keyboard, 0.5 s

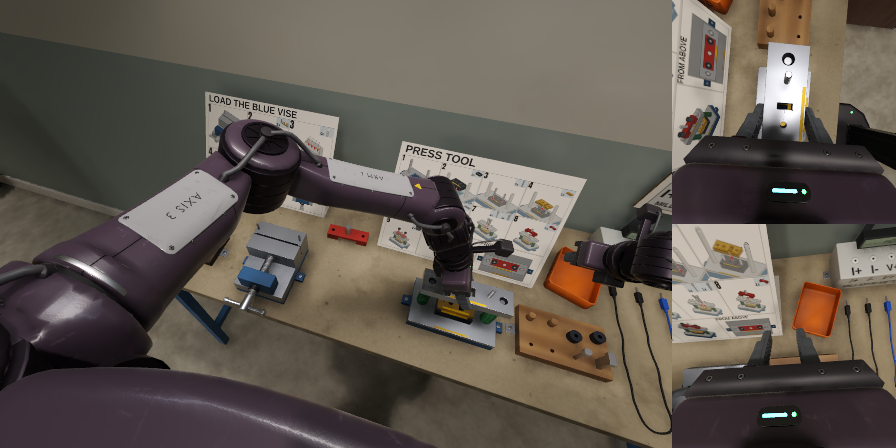R 517 575 338, 17 84 51, 95 0 -32, 35. L 282 633 295, 44 89 -15, -32 0 -95, 56. Base. Camera 1617, 0 80 60, 100 0 0

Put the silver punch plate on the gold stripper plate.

L> f12 x10
